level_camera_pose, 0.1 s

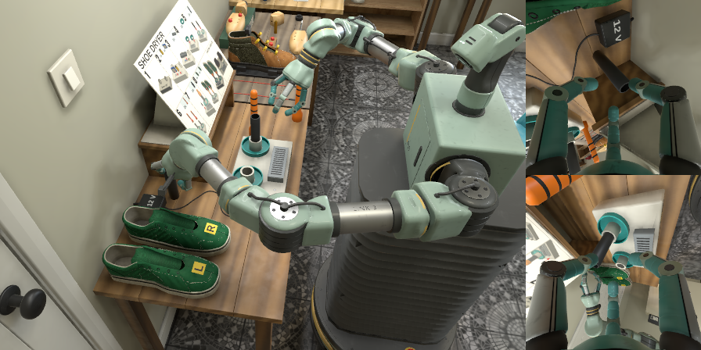R 54 741 972, -49 82 -29, 60 8 -79, 52, tips 0 -33 146, 30 17 146, -30 17 146. L -238 804 761, -35 81 47, -94 -29 -19, 52, tips 0 34 146, 29 -17 147, -30 -17 147. Base. Camera 951, 1 73 68, 100 -1 0
R514685493451582471560508421052t500500500i500500500m500500500 L441701440465581547406471481052t500500500i500500500m500500500 B500500500

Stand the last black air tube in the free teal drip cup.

R514685493451582471560508421051 L438706443465581547406470481052
